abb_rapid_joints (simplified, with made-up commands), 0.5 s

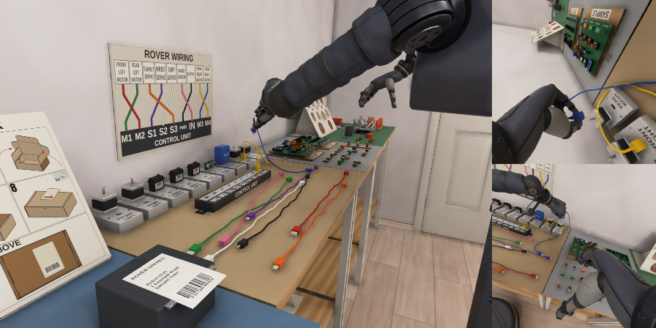R joints 85 82 -90 117 99 -46 13, 466 -276 247, -13 31 -94, 92 39 0, 96, tips 15 -12 123, 21 106 124, 4 106 125, -13 107 122, -28 104 102. L joints 57 11 -53 60 29 -46 -34, 763 68 141, 59 34 -74, -47 88 3, 4, tips 15 -33 124, 16 -59 125, 6 -45 63, -10 -43 56, -22 -42 51. Torso joints 770. Base. Camera -299 825 335, 80 -54 -25, -55 -83 2
T_ROB_R: MoveAbsJ [85.4,82.2,-89.8,116.7,99.2,-46.3,13.1], v10, fine, tool0;
T_ROB_R: g_MoveTo 96.0;
T_ROB_R: Set_thumb [15.0,-12.1,123.1];
T_ROB_R: Set_index [21.1,105.7,124.2];
T_ROB_R: Set_middle [4.0,106.3,125.3];
T_ROB_R: Set_ring [-12.5,106.7,121.6];
T_ROB_R: Set_little [-28.1,104.4,102.2];
T_ROB_L: MoveAbsJ [57.1,10.8,-53.4,59.9,28.6,-45.6,-34.1], v10, fine, tool0;
T_ROB_L: g_MoveTo 3.6;
T_ROB_L: Set_thumb [15.2,-33.3,123.8];
T_ROB_L: Set_index [15.7,-59.0,125.3];
T_ROB_L: Set_middle [6.3,-44.7,63.2];
T_ROB_L: Set_ring [-9.9,-42.7,56.2];
T_ROB_L: Set_little [-21.9,-42.1,51.0];
Set_torso [770.4];
Set_base [0.0,0.0,0.0];

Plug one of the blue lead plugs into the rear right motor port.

T_ROB_R: MoveAbsJ [85.4,82.2,-89.8,116.7,99.2,-46.2,13.1], v10, fine, tool0;
T_ROB_L: MoveAbsJ [53.3,7.0,-55.1,49.0,24.4,-33.5,-33.1], v150, fine, tool0;
T_ROB_L: g_MoveTo 0.0;
T_ROB_L: Set_thumb [17.2,-42.8,121.3];
T_ROB_L: Set_index [17.7,-48.0,121.8];
T_ROB_L: Set_middle [5.9,-44.6,63.8];
T_ROB_L: Set_ring [-10.2,-43.1,56.3];
T_ROB_L: Set_little [-21.6,-42.1,50.9];
